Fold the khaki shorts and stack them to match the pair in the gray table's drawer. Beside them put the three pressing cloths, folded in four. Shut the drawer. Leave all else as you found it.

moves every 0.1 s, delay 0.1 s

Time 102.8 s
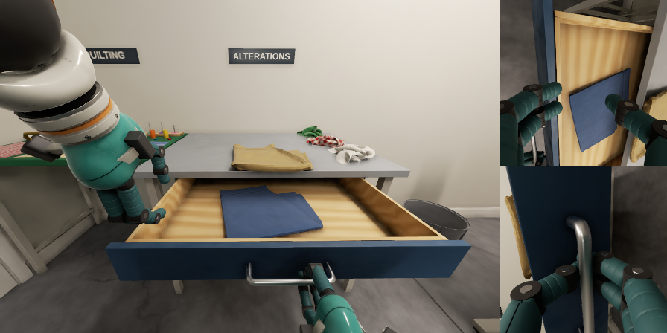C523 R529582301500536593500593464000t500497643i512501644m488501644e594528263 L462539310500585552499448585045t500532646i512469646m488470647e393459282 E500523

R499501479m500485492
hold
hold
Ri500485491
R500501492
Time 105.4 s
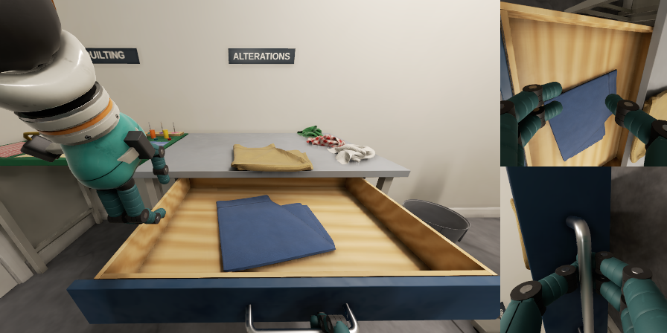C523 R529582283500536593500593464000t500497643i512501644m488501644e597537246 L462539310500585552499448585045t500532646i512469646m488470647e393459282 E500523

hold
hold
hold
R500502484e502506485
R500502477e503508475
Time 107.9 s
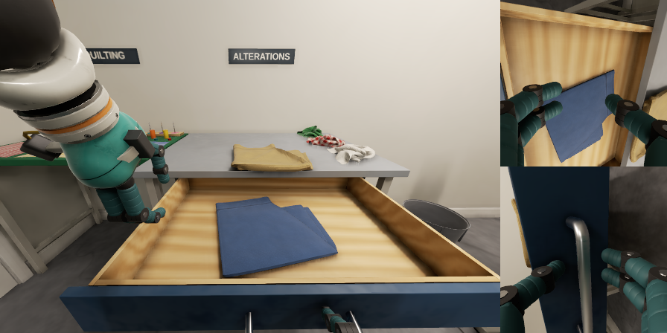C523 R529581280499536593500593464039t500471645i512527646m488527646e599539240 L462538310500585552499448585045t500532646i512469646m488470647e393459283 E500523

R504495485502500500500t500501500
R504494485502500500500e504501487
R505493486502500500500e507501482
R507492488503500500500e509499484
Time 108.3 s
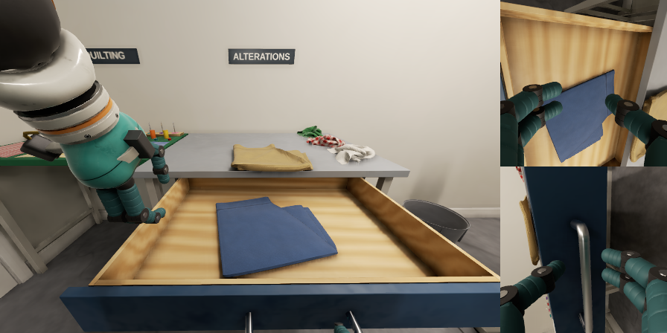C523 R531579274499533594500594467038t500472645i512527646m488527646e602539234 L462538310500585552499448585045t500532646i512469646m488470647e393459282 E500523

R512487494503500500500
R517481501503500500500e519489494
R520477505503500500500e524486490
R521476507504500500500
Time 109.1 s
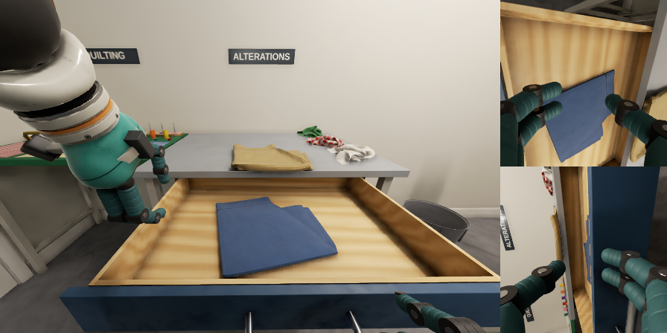C523 R547560277499524597500597476038t500472645i512527646m488527646e619526231 L462538310500585552499448585045t500532646i512469646m488470647e393459282 E500523

R512482519499500500500t500487500i500513500m500513500 L506500510t500512500i500488500m500487500
R506486526496500500500t500485500i500516500m500515500e508483520 L512499518i500488500
R502488532495500500500i500512500 L514499523
R500489534494500500500t500494500 L515500523
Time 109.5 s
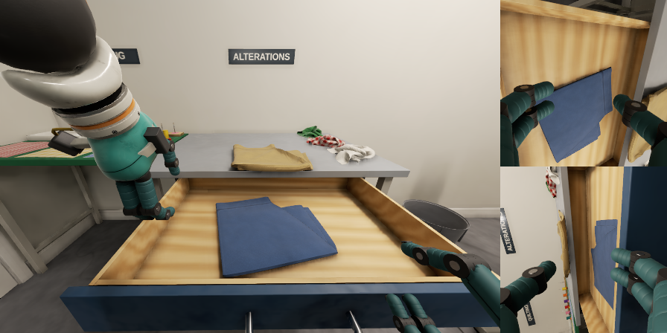C523 R551553288499528596500596472065t500458646i512541647m488540646e623518239 L467538316500585552499448585067t500543646i512459646m488458647e397459285 E500523

R499490534493500500500 L514499523
R500490536492500500500 L514499523e516498509
R500489538490500500500 L514499523
R499489540489500500500 L515499523
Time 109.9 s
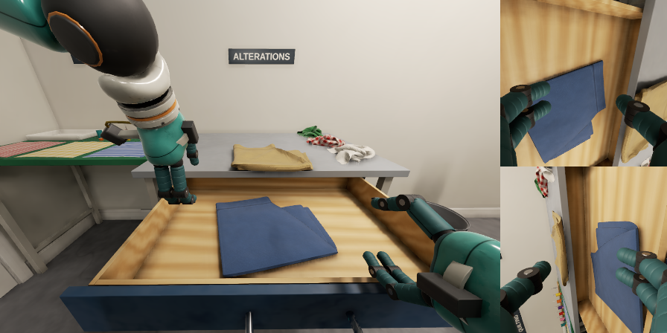C523 R551549304499540592500592460069t500456646i512543647m488542646e624510249 L473538327500586552499448586069t500543646i512457646m488457647e404459289 E500523

R498489541488500500500e498472531 L514499523
R499489541487500500500 L514499523
R499488541486500500500 L514499522
R499489541486500500500 L514500522
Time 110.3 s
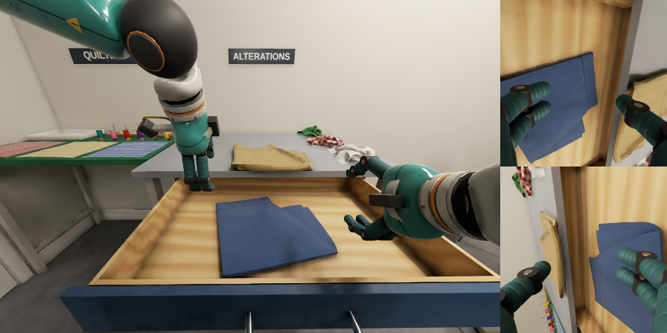C523 R550544324499558581501581442069t500456646i512543647m488542646e623498262 L480537338500586552499448586070t500543646i512457646m488457647e410460293 E500523

R499489541486500500500 L514500523
R499489541486500500500 L514500523e518500506
R498490540487500500500 L513500523
R498492539488500500500 L512500524
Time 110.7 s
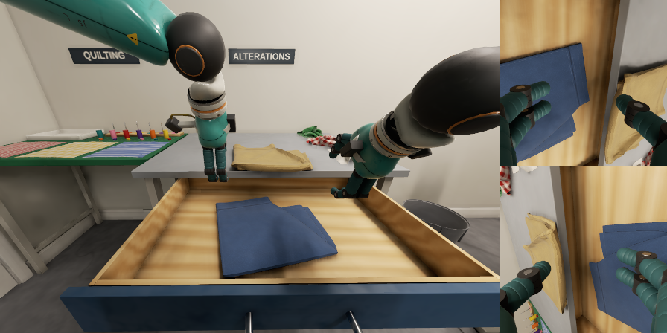C523 R549540339500571570501570429069t500456646i512543647m488542646e618488272 L485537347500586552499448586070t500543646i512457646m488457647e418461295 E500523

R498496537489500500500 L510503524
R497500535491500500500 L508503526500500500500
R497503533493500500500 L506505526499500500500
R498505533493500500500 L505505527499500500500
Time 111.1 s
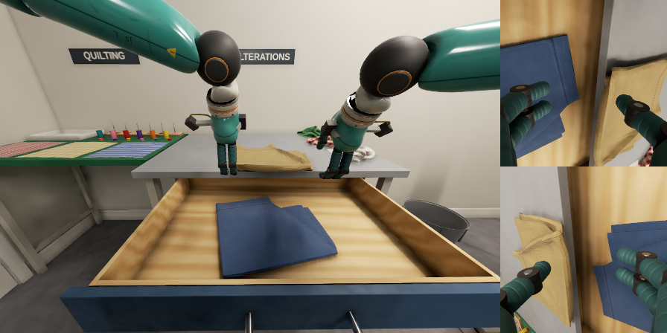C523 R548540355500581559501559419069t500456646i512543647m488542646e610485280 L489539358500586551499449586070t500543646i512457646m488457647e425465297 E500523

R497505533493500500500 L505505527499500500500
R497505533494500500500 L505505527499501500500
R497505532494500500500 L505505527499501500500
R498504530494500500500 L505505525499500500500
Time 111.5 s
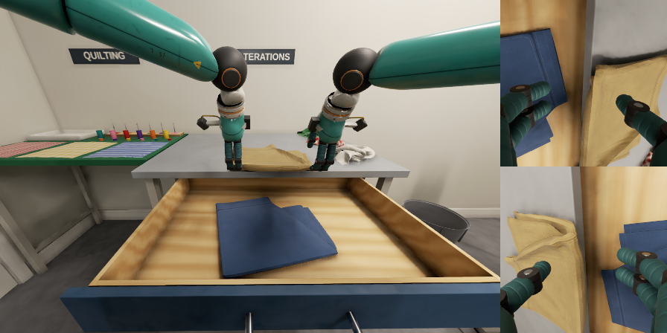C523 R546542369500586550501550414069t500456646i512543647m488542646e600485288 L491542370500587549500451587070t500543646i512457646m488457647e433469299 E500523

R499502519 L503503515499500500500
L501501505
hold
hold
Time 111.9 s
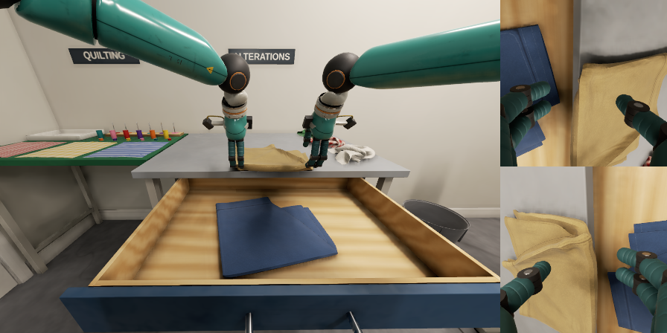C523 R546543374500588548501548412069t500456646i512543647m488542646e595485290 L492542374500588548500452588070t500543646i512457646m488457647e437471299 E500523

R499506503t500498500i500502500m500503500 L500505504t500503500i500498500m500498500
R499512507499500500500 L500511507
R498514507i500502500 L501514508499500500500t500502500
R499513507 L501512509
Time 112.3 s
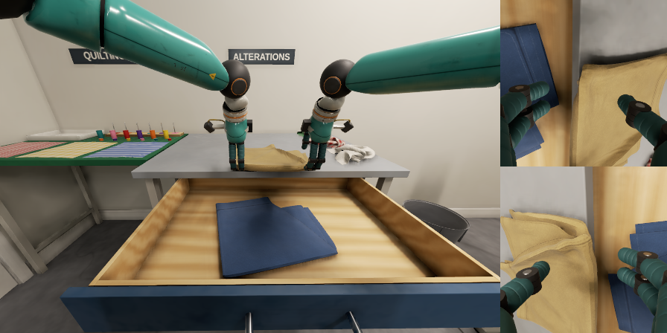C523 R546547376500588547501547412073t500455646i512544647m488545646e592487291 L492546376500588547500453588073t500546646i512456646m488455647e440474299 E500523

R498513507499500500500 L501512508499500500500
R499513507 L501512508
R498513507 L501513508
R499514506 L501513508499500500500
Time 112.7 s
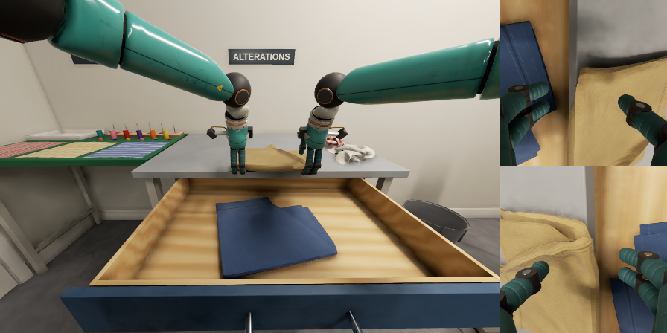C523 R545553379500589546501546411073t500454646i512545647m488545646e588489292 L493552380500589546500454589073t500546646i512456646m488455647e445479298 E500523

R498513506499500500500 L501512508
R499512506 L501511508
R499507504 L500508505
hold
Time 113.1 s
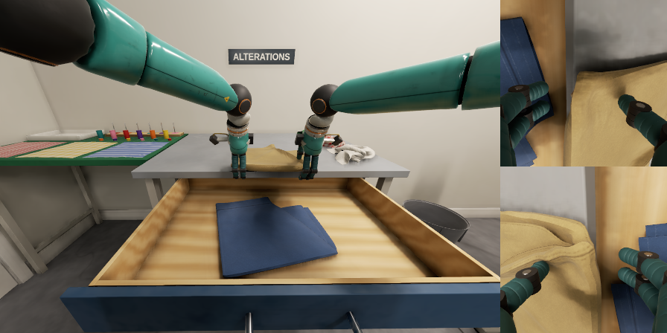C523 R544558382500589545501545411073t500454646i512545647m488545646e584492293 L493557382500589545500455589073t500546646i512456646m488455647e452483297 E500523

hold
Ri500499500m500499500 Li500501500
Rt500504500i500497500m500496500 Lt500495500i500504500m500503500
Rt500502500i500498500m500498500 Lt500498500i500502500m500502500
Rt500506500i500496500m500496500 Lt500494499i500505500m500505499
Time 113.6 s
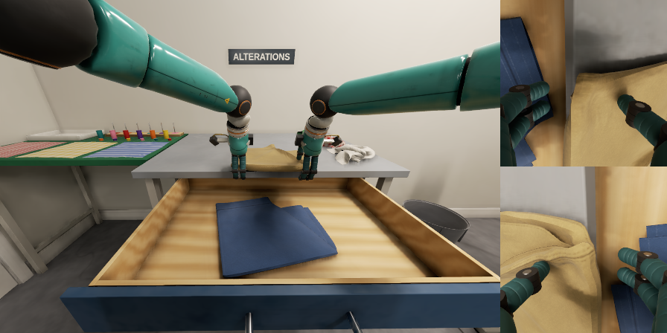C523 R544557382500589546501546411068t500457646i512542647m488543646e584492293 L493557383500589545500455589068t500543646i512458646m488458647e452483297 E500523

Rt500502500 Lt500498500i500502500m500503500
Rt500505500i500496500m500495500 Lt500496500i500504500m500503500
Rt500503500i500497500m500497500 Lt500491500i500508500m500507500
Rt500505499i500496500m500496500 Lt500497500i500502500m500502500
Rt500511498i500491499m500491499 Lt500491498i500507499m500508499
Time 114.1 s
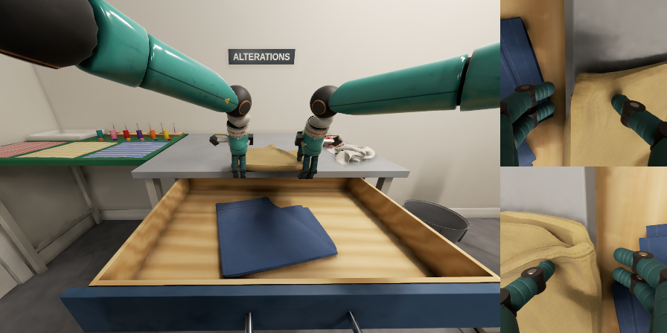C523 R544557382500589545501546411060t500462645i512539647m488538646e584492293 L493556383500589545500455589055t500536645i512464646m488463647e452483297 E500523

Rt500502500i500498500m500498500 Lt500501500i500501500m500502500
Rt500509499i500493499m500493499 Lt500499500i500503500m500504500
Rt500499501i500499501m500499501 Lt500498500i500502500
Rt500505500i500496500m500496500 Lt500497500i500503500m500503500
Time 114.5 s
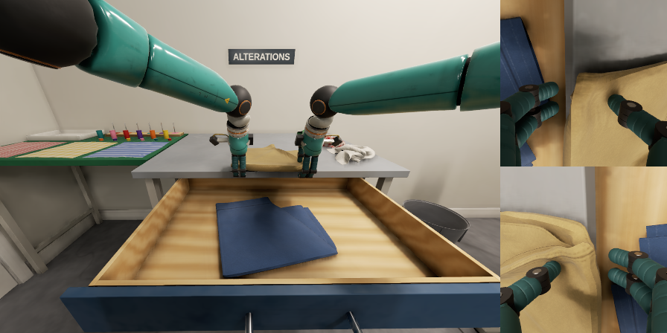C523 R544557382500589545501546411046t500469645i512532646m488532646e584492293 L493556383500589545500455589050t500534645i512467646m488467646e452483297 E500523

Rt500499501m500498501 Lt500495500i500503500m500504500
Rt500505499i500496499m500496499 Lt500487497i500510498m500510498
Rt500499500i500499500m500499500 Lt500498500i500502500m500502500
Rt500501500i500497500m500498500 Lt500493499i500506499m500506499
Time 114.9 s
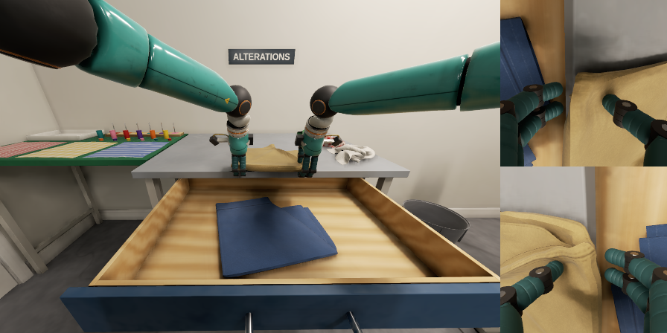C523 R544557382500589546501546411041t500471645i512529646m488529646e584491293 L493556383500589545500455589035t500525644i512473645m488473645e452483297 E500523

Rt500503500m500498500 Lt500504502i500499501m500499501
Rt500501501m500498501
Rt500504500i500497500m500497500
Rt500501500 Lt500499501i500502501m500501501
Rt500504499m500497499 Lt500496499i500502500m500502500
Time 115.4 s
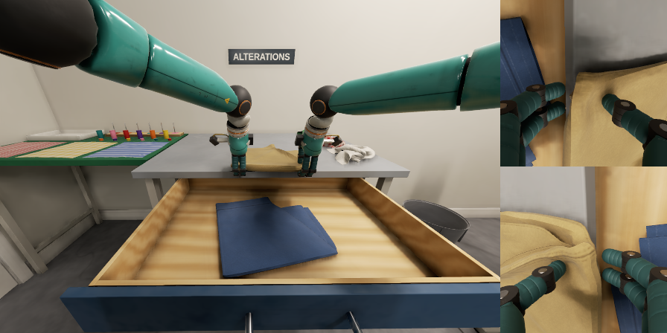C523 R544557382500589546501546411035t500474645i512526646m488526646e584492293 L493556383500589545500455589037t500528646i512473647m488473647e452483297 E500523

Rt500509498i500494499m500494499 Lt500498500i500502500
Rt500501500i500499500m500499500
Rt500506498i500495499m500495499 Lt500498500i500503500m500503500
Rt500512496i500490497m500490497 Lt500495499m500504500
Rt500515495i500488497m500488497 Lt500498500m500502500
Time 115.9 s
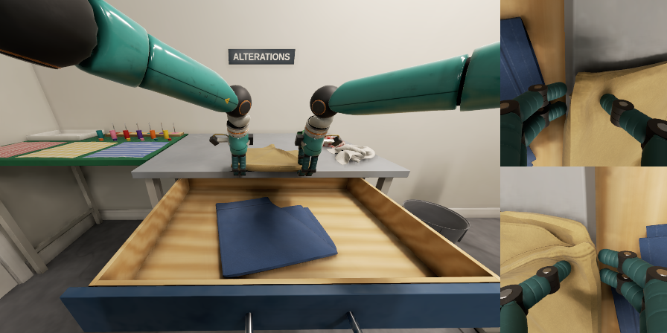C523 R544557382500589546501546411026t500479644i512522645m488522645e584492293 L493556383500589545500455589033t500525645i512476646m488476646e452483297 E500523

Rt500509497i500492498m500492498 Lt500494499i500504499m500504499
Rt500503500i500497500m500496500 Lt500491497i500507498m500507498
Rt500499502i500500501m500500501 Lt500484495i500512497m500512497
Rm500500501 Lt500481492i500515495m500515495
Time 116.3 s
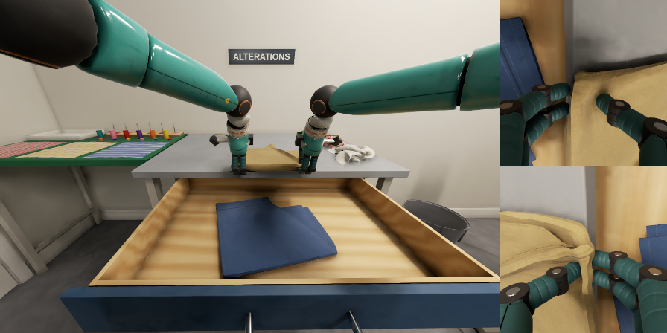C523 R544557382499589546501546411006t500490641i512513643m488513644e584491293 L493556383500589545500455589020t500518644i512481645m488481645e452483297 E500523

Rt500500501i500499501m500499501 Lt500481492i500515495m500515495
Rt500503500i500497500m500497500 Li500512496m500512496
Rt500508497i500492498m500493498 Lt500489496i500510497
Rt500511496i500490497m500491497 Lt500487494i500512496m500511496
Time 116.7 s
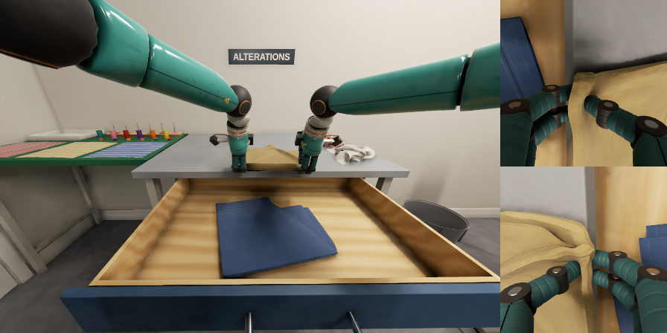C523 R544557382499589546501546411005t500490642i512512644m488513645e584492293 L493556383500589546500454589001t500508641i512489643m488490643e452483297 E500523

Rt500514493i500488495m500487495 Lt500485493i500513495m500513495
Rt500516492i500487495m500486495 Lt500484492i500514494
Rt500517491i500485494m500486494 Lt500483491i500515494m500514494
Rt500518491i500484494m500486494 Lm500515494
Rt500518490i500484493m500485493 Lt500483491
Rt500519490 Li500516493
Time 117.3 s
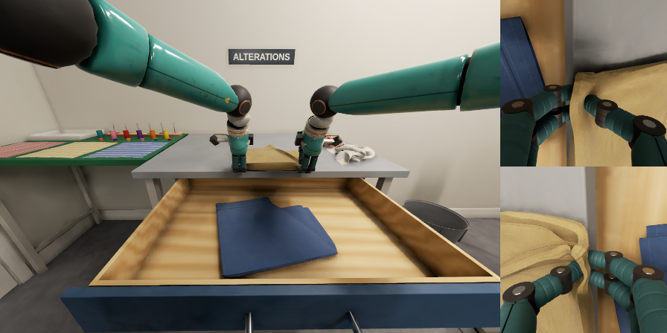C523 R544557382500589546501546411000t500493642i512510645m488509645e584492293 L493556383500589546500454589000t500508642i512490645m488491644e452483297 E500523

Ri500484492m500484493 Lt500482490m500515493
hold
Rt500519489i500483492 Lt500481490
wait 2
R500495500 L500495499m500516493
R500488499 L500489498
R499484498 L499485497499499500500i500517493
R498483497499499500500 L498483496
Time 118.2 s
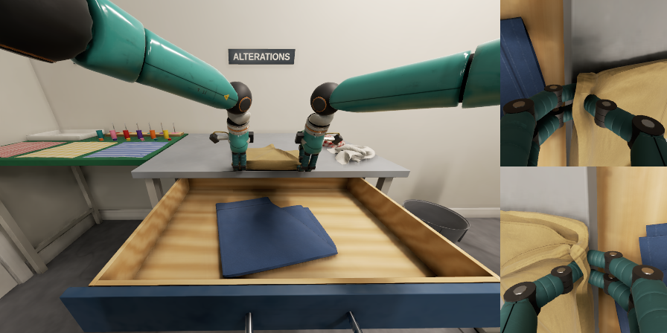C523 R544554381500589545501545411000t500493642i512510645m488509645e585490293 L493553382500589545500455589000t500507642i512490645m488491645e449480298 E500523

R498481498 L498481496499499500500t500481489i500517492
R497480498499498500500 L496480495499498500500m500516492
R496480497498498500500 L496480493498497500500
R495478498498498500500 L496478493498497500500
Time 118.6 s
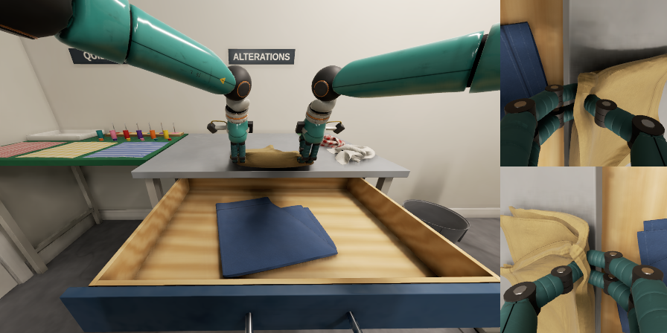C523 R543546380499590544503544410000t500493642i512510645m488509645e586485293 L492545380499590544497456590000t500507642i512491645m488491645e444474299 E500523

R495478498498497500500 L495478493498497500500
R495478498498497500500 L495478493498497500500
R495478498498497500500 L495478493498497499500
R495478497498497500500 L495478493498497499500
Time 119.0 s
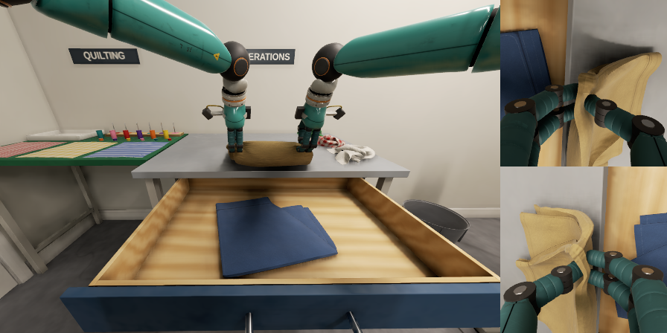C523 R541536379497591541507541409000t500493642i512510645m488509645e586481295 L490535377497591541493459591000t500507642i512491645m488491645e440467299 E500523

R494477498498497500500 L495478493498497500500e492482499
R494478498498497499500 L495478493498497500500
R494478498498497499500 L495477493497497500500
R494477498498498500500 L494476493497497500500
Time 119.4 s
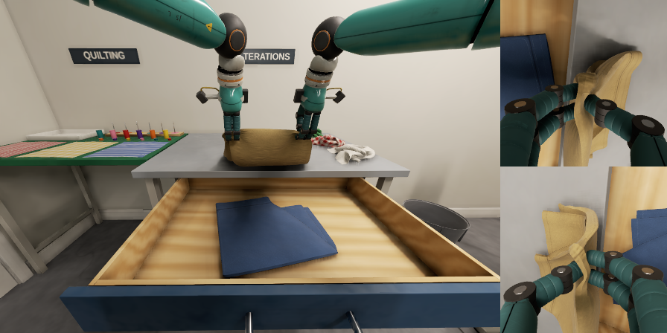C523 R538527378496592538511539408000t500493642i512510645m488509645e585475296 L488525374496592538489461592000t500507642i512491645m488491645e437460299 E500523

R494476498497498500500 L494477492497498500500
R494477497497497500500 L494476493498498499500
R494477497498497499500 L495476493498497499500
R494477498498497499500 L495477493497497500500
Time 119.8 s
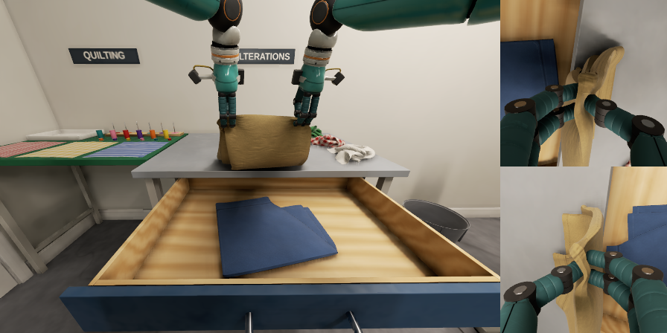C523 R536516377494594535515535408000t500493642i512510645m488509645e582470297 L485515370495594535485465592000t500507642i512491645m488491645e433454298 E500523

R494477498497497500500 L495477493497497500500
R494478498497497500500 L494478494497497500500
R494482498498498499500 L495482494498497500500
R495488499498498499500 L496488495498498499500
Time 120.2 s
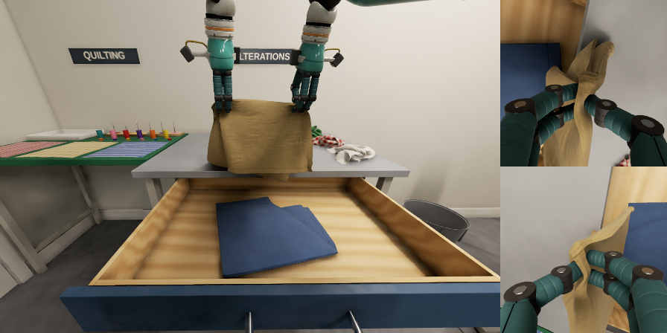C523 R533506376494595531519532407000t500493642i512510645m488509645e578465298 L483506367494595531481469593000t500507642i512491645m488491645e432450297 E500523

R496497500 L497497497
R498505500e499499500 L498505498499499500500
R499513500e501503500 L499512499
R500516501 L500516500
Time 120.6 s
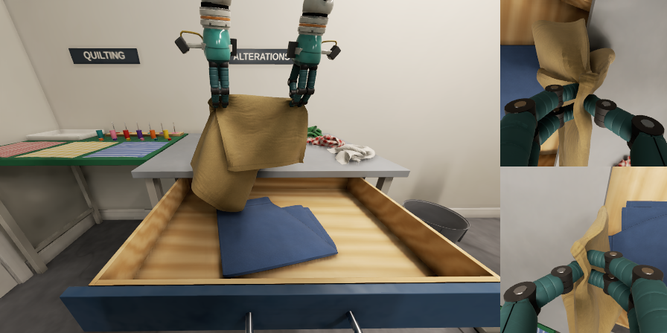C523 R532506376494595529521530407000t500493642i512510645m488509645e577464298 L482506366494596529479471593000t500507642i512491645m488492645e431450297 E500523

R500520501499499500500 L500520501
R500520501 L500520501
R500520501 L499519501t500481489
R500520501 L500520500
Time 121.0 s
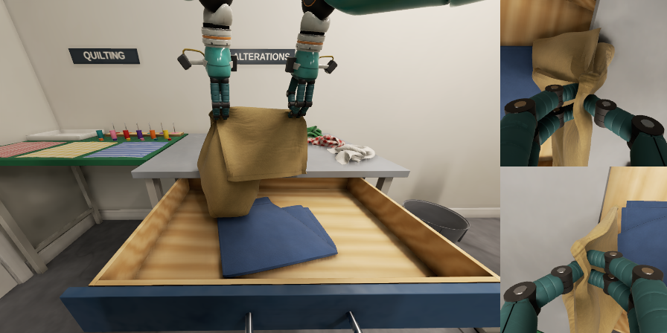C523 R532515376494596528522529407000t500493642i512510645m488509645e577469298 L481514366494596529479471593000t500507642i512491645m488492645e431455297 E500523

R500519501 L500520501
R500519500 L500518501
R500512500 L499511501
hold
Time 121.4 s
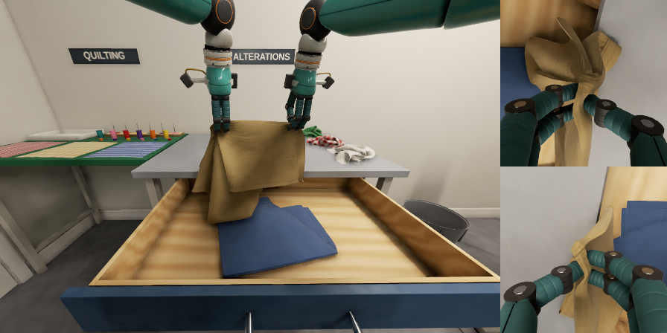C523 R531523377494596528522529407000t500493642i512510645m488509645e577473298 L481522367494596529479471593000t500507642i512491645m488492645e431458298 E500523

hold
L500500499
hold
hold
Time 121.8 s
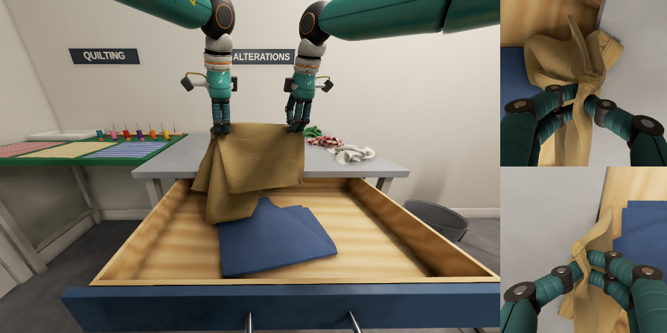C523 R531524377494596529522529407000t500493642i512510645m488509645e577473298 L481522367494596529479471593000t500507642i512491645m488492645e431458298 E500523

hold
hold
hold
hold
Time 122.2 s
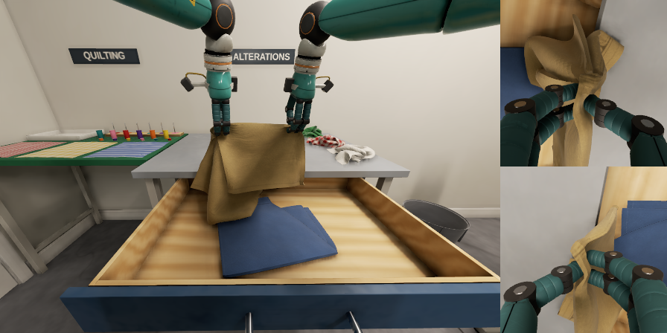C523 R531524377494596529522529407000t500493642i512510645m488509645e577473298 L481522367494596529479471593000t500507642i512491645m488492645e431458298 E500523

hold
hold
hold
hold
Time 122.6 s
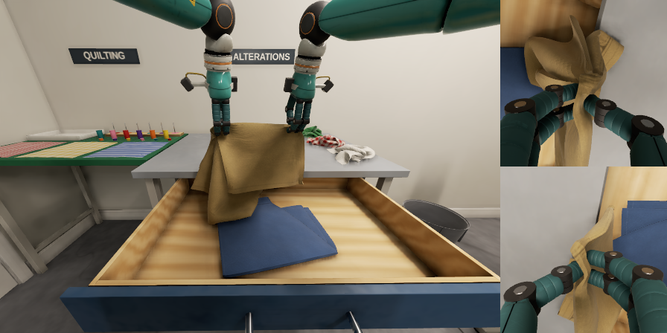C523 R531523377494596529522529407000t500493642i512510645m488509645e577473298 L481522367494596529479471593000t500507642i512491645m488492645e431458298 E500523

hold
hold
hold
hold
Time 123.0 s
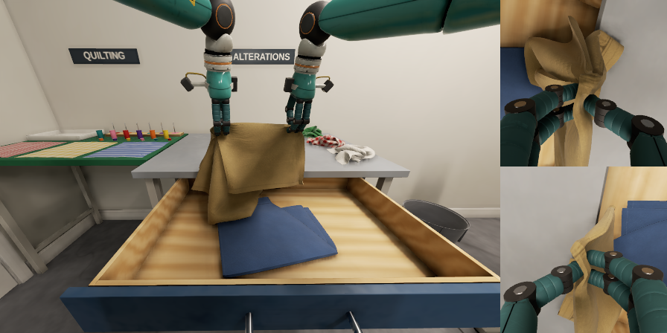C523 R531523377494596529522529407000t500493642i512510645m488509645e577473298 L481522367494596529479471593000t500507642i512491645m488492645e431458298 E500523

hold
hold
hold
hold
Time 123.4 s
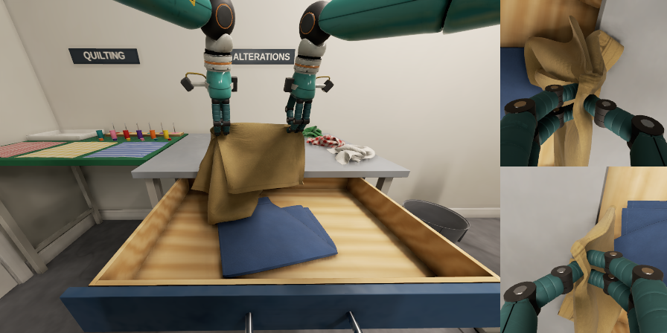C523 R531523377494596529522529407000t500493642i512510645m488509645e577473298 L481522367494596529479471593000t500507642i512491645m488492645e431458298 E500523

R499486501504502501500 L498486503504501501500
R497472502507503501500 L496472506507502501500
R496465502508503501500 L495464506508503501500
R496467501508503501500 L496467506507503501500
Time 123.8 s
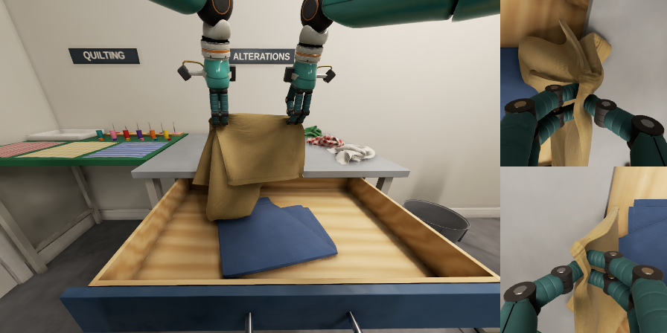C523 R530514378494593537518537409000t500493642i512510645m488509645e579470298 L480513369493593536482463591000t500507642i512491645m488492645e428453297 E500523

R497467502508503502500 L496467507508503501500
R497468502507503502500 L495467507508503501500
R496467503507503501500e502484499 L496467507508503501500
R495468503508503501500e502484499 L496468508508503502500
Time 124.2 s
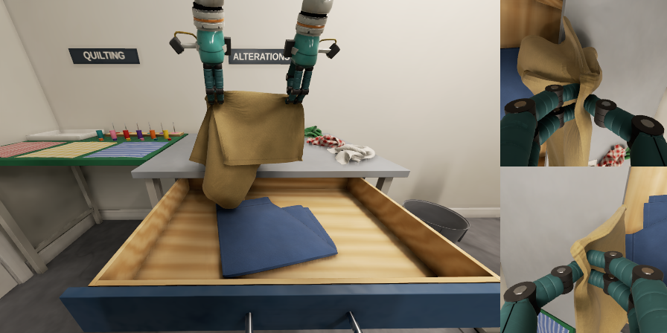C523 R529499379494588547513548413000t500493642i512510645m488509645e581464297 L478498372494588547487452587000t500507642i512491645m488492645e425447295 E500523

R496471505509502501500 L496471510509503502500
R497475509509502501500 L496474513510503501500
R497480514510503501500 L496480518510503501500
R496486518512503501500t500519489 L496485523511502501500
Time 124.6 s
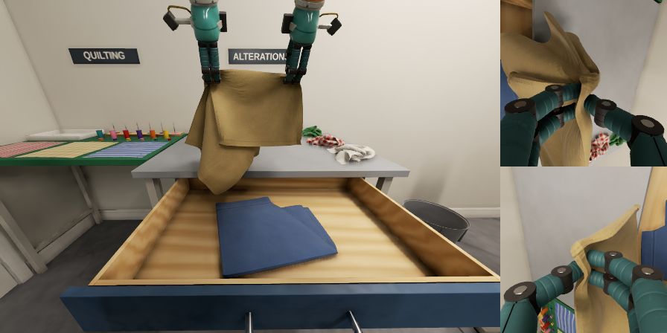C523 R527488383494580559509560420000t500493642i512510645m488509645e581459297 L476487378494580559492440580000t500507642i512491645m488492645e423443294 E500523

R497490523513503501500 L497490527512502501500e502500500
R497493526513503501500 L497493530513503501500e503502501
R497494526513502501500 L497494531514503501500
R496494526513502501500t500519489m500484492 L496494531514503500500
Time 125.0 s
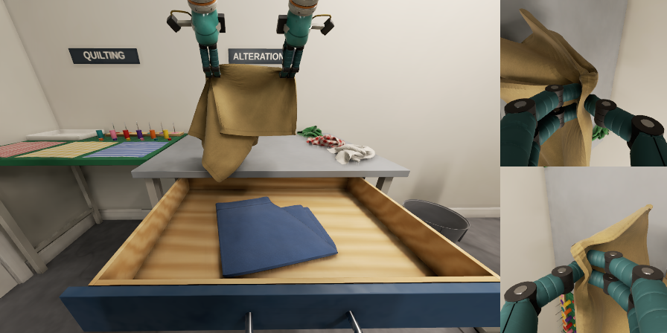C523 R525484394496567574505574433000t500494642i512510645m488509645e578461298 L475483392496567574496426567000t500507642i512491645m488492644e425444294 E500523

R497496527513503501500 L496496531513503500500
R497496528514503500500 L497495532514503501500
R497496527514502500500 L497495532514502501500
R497496525513502501500 L497495529513502501500
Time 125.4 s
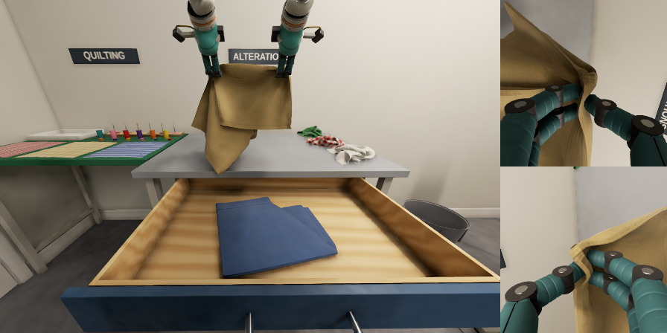C523 R524482407498551586502586449000t500495642i512510645m488509645e572463299 L473481406498552586499414552000t500507642i512491645m488492644e429450296 E500523

R499497515508502501500 L498496518
L499499506503501500500
R501499500 L500499500
hold
